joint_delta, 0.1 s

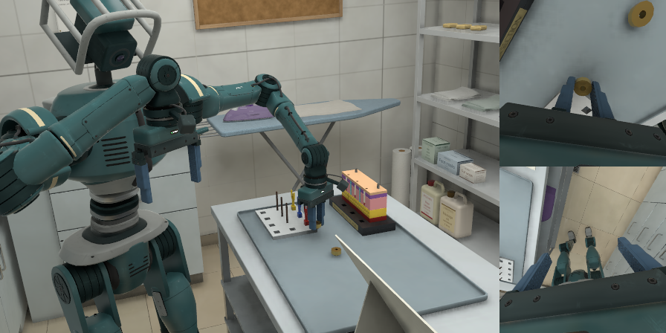R joints 96 34 -65 106 -76 115 -103, 396 -128 1229, 0 0 -100, 0 -100 0, 110. L joints 79 88 -110 110 78 -61 21, 322 448 898, 0 0 -100, -7 -100 0, 26. Torso joints 492. Base. Camera 1110 -698 1573, -63 70 -33, 75 65 -6

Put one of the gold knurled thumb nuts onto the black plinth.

L533545551530529421525492 B500500500
